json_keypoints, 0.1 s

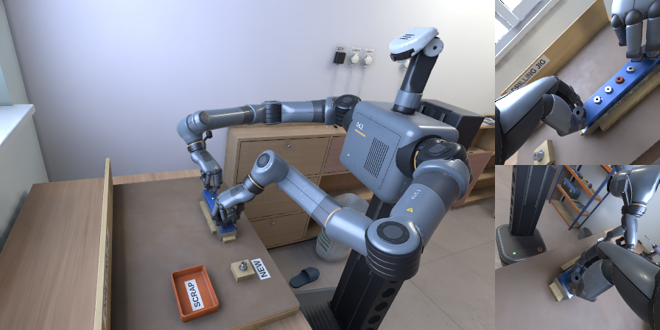R 598 -152 103, 1 1 -100, -57 82 0, 20, tips 18 28 123, 25 65 124, 6 65 124, -13 42 57. L 563 35 102, -2 -2 -100, -100 -3 2, 21, tips 16 -29 124, 25 -66 124, 6 -65 124, -13 -42 57. Base. Camera 711 678 637, -25 -85 -46, -97 22 12
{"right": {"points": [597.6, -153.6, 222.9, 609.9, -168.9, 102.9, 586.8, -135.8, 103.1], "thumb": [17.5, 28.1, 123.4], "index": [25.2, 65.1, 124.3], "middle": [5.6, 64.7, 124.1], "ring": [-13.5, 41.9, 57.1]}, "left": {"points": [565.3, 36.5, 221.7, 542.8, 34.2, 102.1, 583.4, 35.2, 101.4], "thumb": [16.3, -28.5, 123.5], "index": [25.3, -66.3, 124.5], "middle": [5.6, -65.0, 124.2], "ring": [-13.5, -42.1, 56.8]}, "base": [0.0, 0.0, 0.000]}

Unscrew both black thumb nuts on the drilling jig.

{"right": {"points": [597.9, -152.6, 224.6, 609.0, -157.7, 104.5, 586.8, -144.9, 104.6], "thumb": [17.4, 36.9, 121.2], "index": [25.1, 59.5, 123.1], "middle": [5.6, 60.6, 123.0], "ring": [-13.3, 41.6, 57.2]}, "left": {"points": [565.2, 36.2, 223.6, 552.9, 29.7, 103.7, 576.1, 41.4, 103.5], "thumb": [17.7, -37.1, 121.5], "index": [25.3, -61.7, 123.5], "middle": [5.6, -60.8, 123.3], "ring": [-13.3, -41.4, 57.1]}}
